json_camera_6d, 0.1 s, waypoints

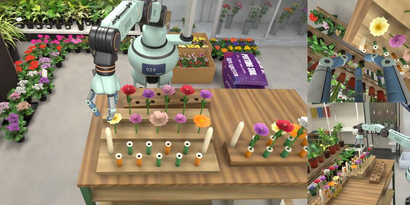R -164 37 785, -9 87 48, 99 5 8, 36, tips 0 -28 147, 22 12 147, -22 13 147. Base. Camera 820, 3 -73 -69
{"arm": {"position": [-0.164, 0.037, 0.785], "rotation": [-0.047, -0.489, 0.871, 0.995, 0.055, 0.085], "gripper": 0.036, "thumb": [0.000, -0.028, 0.147], "index": [0.022, 0.012, 0.147], "middle": [-0.022, 0.013, 0.147]}, "base": [0.000, 0.000, 0.000]}

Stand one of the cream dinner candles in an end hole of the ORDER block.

{"arm": {"position": [-0.164, 0.052, 0.793], "rotation": [-0.049, -0.482, 0.875, 0.995, 0.052, 0.084], "gripper": 0.021, "thumb": [0.000, -0.022, 0.143], "index": [0.008, 0.004, 0.140], "middle": [-0.008, 0.004, 0.140]}, "base": [0.000, -0.001, 0.000]}
